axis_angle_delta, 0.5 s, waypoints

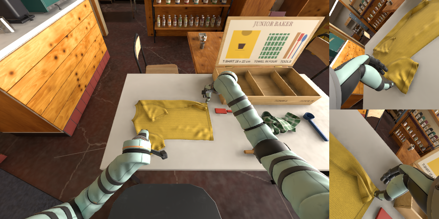R 604 -233 832, -10 0 -99, 99 1 -10, 30, tips 13 18 104, 18 60 106, 3 60 105. L 344 78 833, 0 0 -100, -99 -14 0, 28, tips 12 -19 105, 18 -59 105, 3 -60 105. Base. Head 0 46. Camera 140 -1 1355, 60 0 -80, 0 -100 0

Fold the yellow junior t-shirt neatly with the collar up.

right position: -0.8 -0.1 -0.2; rotation: -0.11 -0.35 -0.93 4.0; gripper: 1.3; thumb: 0.0 1.2 -0.2; index: 0.0 -1.1 -0.2; middle: 0.0 -0.6 -0.1
left position: 0.0 0.0 0.0; rotation: -0.16 -0.98 -0.12 0.4; gripper: 2.8; thumb: 0.0 0.0 0.0; middle: 0.0 0.1 0.0
base: 0.0 0.1 0.0
